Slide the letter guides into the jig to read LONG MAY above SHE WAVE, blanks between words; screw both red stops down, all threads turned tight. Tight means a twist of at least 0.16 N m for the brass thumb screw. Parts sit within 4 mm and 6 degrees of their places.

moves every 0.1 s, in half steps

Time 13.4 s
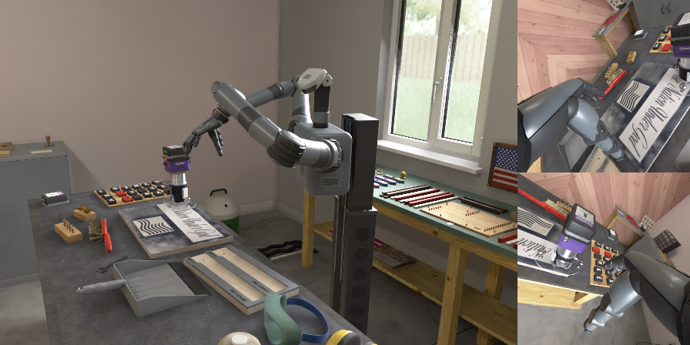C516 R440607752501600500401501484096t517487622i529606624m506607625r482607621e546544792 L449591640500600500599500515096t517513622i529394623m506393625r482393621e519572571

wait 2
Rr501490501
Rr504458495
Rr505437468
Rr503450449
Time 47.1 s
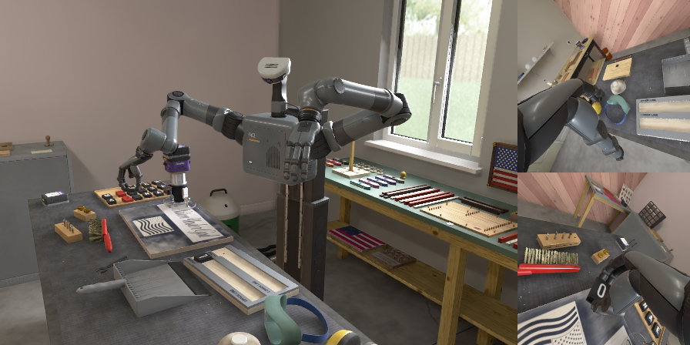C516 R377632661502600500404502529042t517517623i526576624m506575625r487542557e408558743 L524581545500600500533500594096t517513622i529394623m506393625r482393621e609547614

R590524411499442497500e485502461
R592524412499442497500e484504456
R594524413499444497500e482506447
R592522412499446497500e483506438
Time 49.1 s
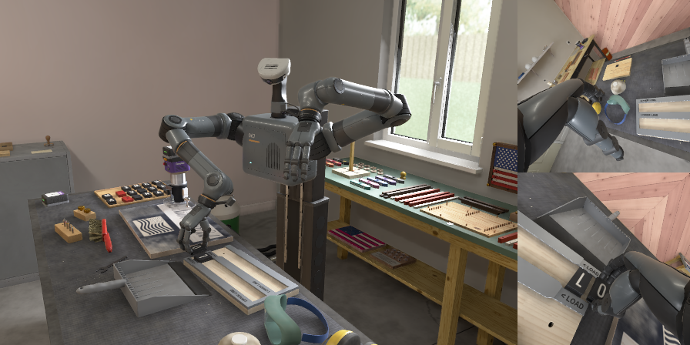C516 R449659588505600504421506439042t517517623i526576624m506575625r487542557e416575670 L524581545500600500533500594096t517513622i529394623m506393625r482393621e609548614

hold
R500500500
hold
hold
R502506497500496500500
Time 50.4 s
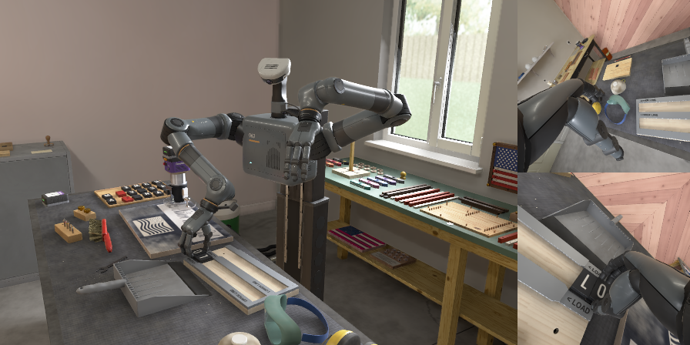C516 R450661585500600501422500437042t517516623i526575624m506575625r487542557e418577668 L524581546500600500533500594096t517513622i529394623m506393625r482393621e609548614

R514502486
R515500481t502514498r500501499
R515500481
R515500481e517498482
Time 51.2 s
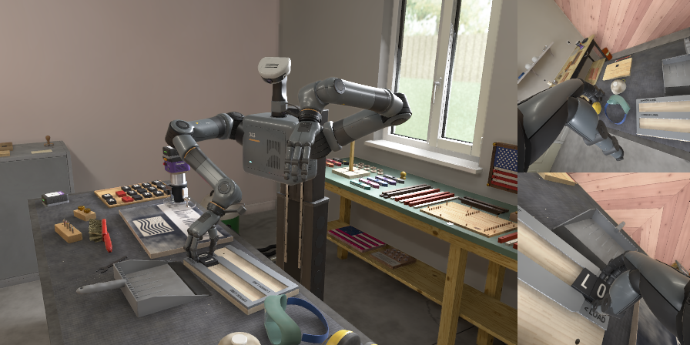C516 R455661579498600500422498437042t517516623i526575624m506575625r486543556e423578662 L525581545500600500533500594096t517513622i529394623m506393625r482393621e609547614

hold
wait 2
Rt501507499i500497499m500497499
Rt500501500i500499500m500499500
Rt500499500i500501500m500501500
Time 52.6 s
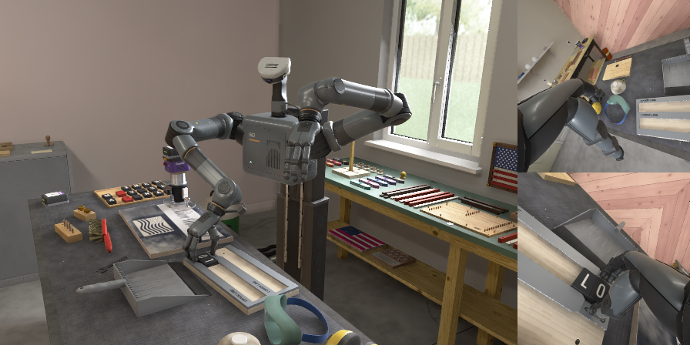C516 R455662579498600500422498437056t517510623i527582625m506582625r487540564e423578662 L524581545500600500533500594096t517513622i529394623m506393625r482393621e609547614

R500488500
R499462502500502500500t500501500r500500501
R499428504500506500500t500503500r500500501
R498408521500520500500e491450513
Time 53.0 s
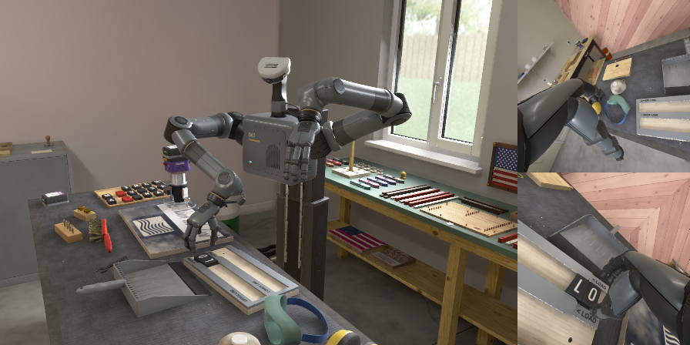C516 R455651580498600500420498440056t517510623i527582625m506582625r487540566e422575663 L524581545500600500533500594096t517513622i529394623m506393625r482393621e609547614

R495408544500544500500e494450513
R482418570500562500500e492458516
R464430591500572500500t500501500e476468532
R441440603500572500500e471454548
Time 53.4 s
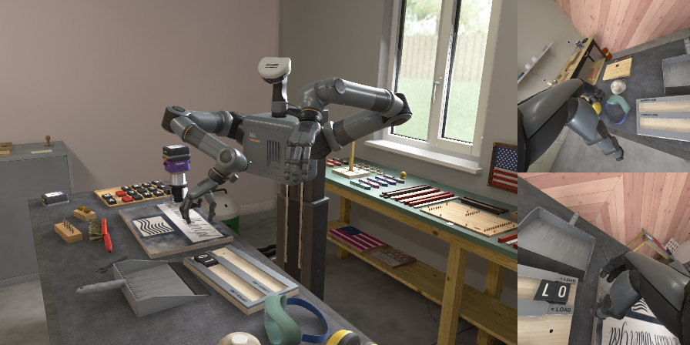C516 R451636593498600500403498475055t517511623i527582625m506582625r487540567e419566668 L525581545500600500533500594096t517513622i529394623m506393625r482393621e609547614

R426450607502562501500e473428562
R417456606502552501500e470428578
R411462604503544499500e466446590
R406470601503536499500e472448599
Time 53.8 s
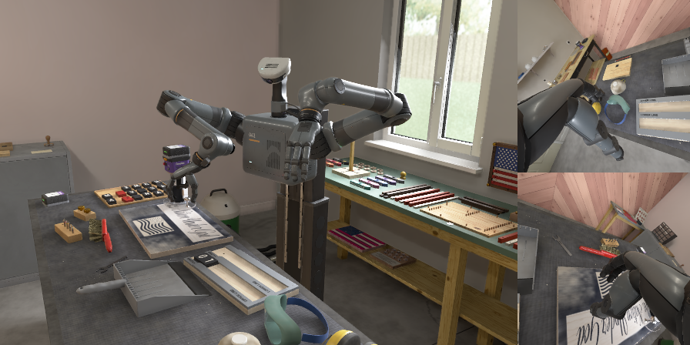C516 R431625618498600500401498517054t517511623i527582625m506582625r487540567e412553684 L524581545500600500533500594096t517513622i529394623m506393625r482393621e609548614

R403476599502532501500e476458604
R403480599502530501500e477480607
R402484601503528499500e480496614
R400486599503524499500e487504614
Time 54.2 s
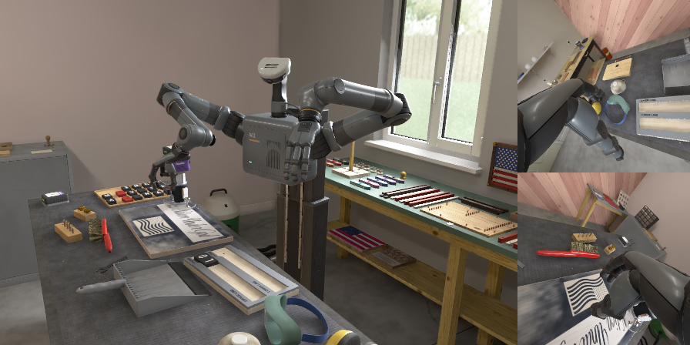C516 R411621638499600501407498537054t517511623i527582625m506582625r487540567e407547708 L524581545500600500533500594096t517513622i529394623m506393625r482393621e609548614

R400490599500522500500e495510616
R402494601500522500500e502514612
R402496601502520501500e511518603
R405498600502520501500e518520596
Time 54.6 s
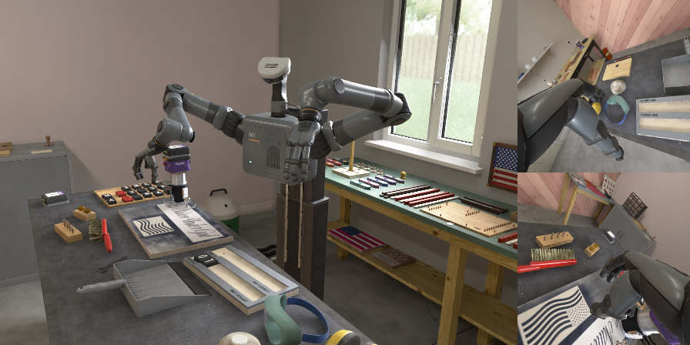C516 R389620660499600501414498551054t517511623i527582625m506582625r487540567e407550732 L524581546500600500533500594096t517513622i529394623m506393625r482393621e609547614

R406502601502520501500e522522589
R406504601502518501500e525522582
R408506602502518501500
R410508606502518501500
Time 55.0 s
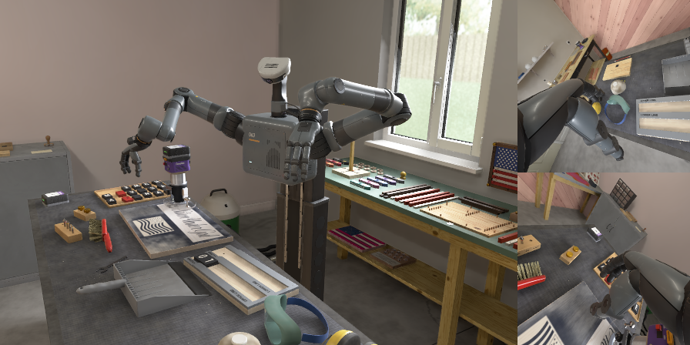C516 R369621681499600502422498562054t517511623i527582625m506582625r487540567e413555750 L524581545500600500533500594096t517513622i529394623m506393625r482393621e609547614

R414510608501516503500
R418514609499516502500
R423516612500516500500
R428518615502516501500
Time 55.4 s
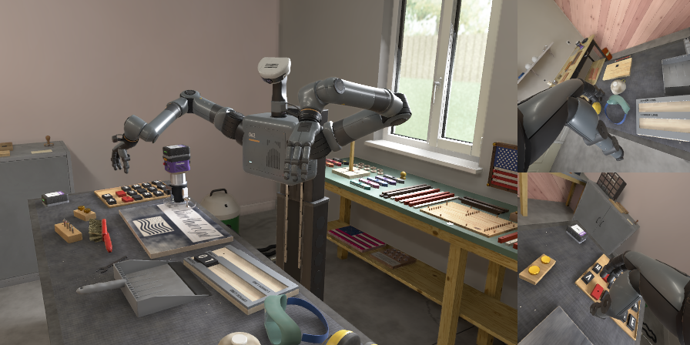C516 R352624705500600502430498571054t517511623i527582625m506582625r487540567e419558761 L524581545500600500533500594096t517513622i529394623m506393625r482393621e609547614

R436522618501516503500
R445526622501514503500
R456530627500514500500
R477534629500514500500
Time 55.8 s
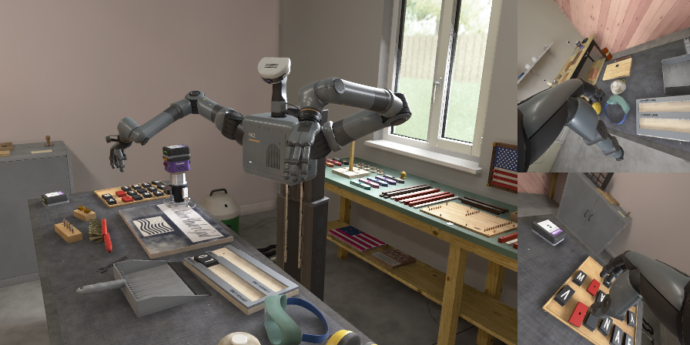C516 R342629728500600502437498577054t517511623i527582625m506582625r487540567e425560768 L524581545500600500533500594096t517513622i529394623m506393625r482393621e609547614

R500538630499512502500e544510539
R528542624501510503500e558512546
R556548614502508501500e572512550
R578560600
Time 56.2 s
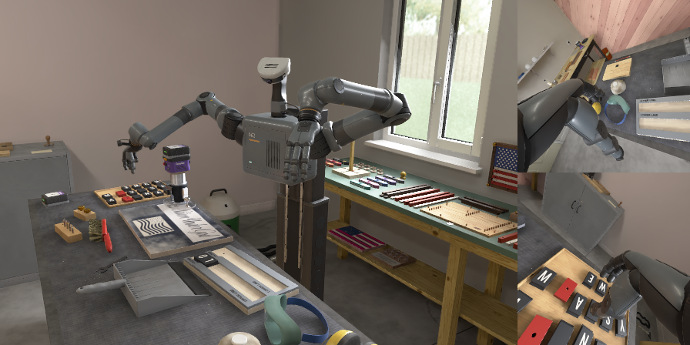C516 R348639758500600502443498582054t517511623i527582625m506582625r487540567e437562777 L524581546500600500533500594096t517513622i529394623m506393625r482393621e609547614

R591572580e574488533
R588576559e553464511
R571570538e521456494
R548558522e498470489
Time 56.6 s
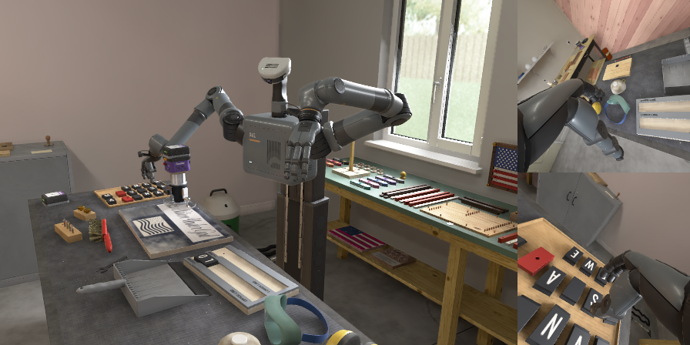C516 R366655769500600502443498582054t517511623i527582625m506582625r487540567e448556781 L525581546500600500533500594096t517513622i529394623m506393625r482393621e609548614

R525542509e491486492
R509526504
hold
hold
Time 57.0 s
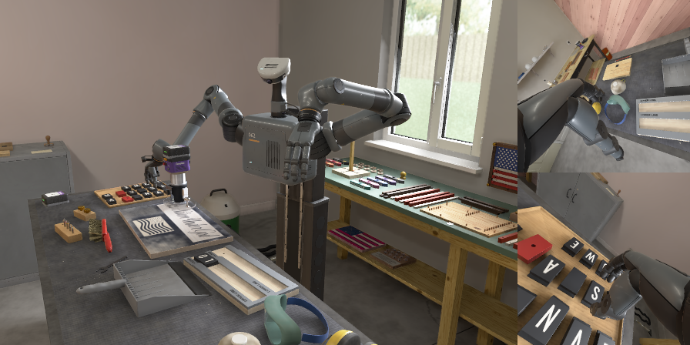C516 R368660770500600502443498582054t517511623i527582625m506582625r487540567e447555779 L524581545500600500533500594096t517513622i529394623m506393625r482393621e609548614

hold
hold
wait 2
R500506500
R498512499499498502500
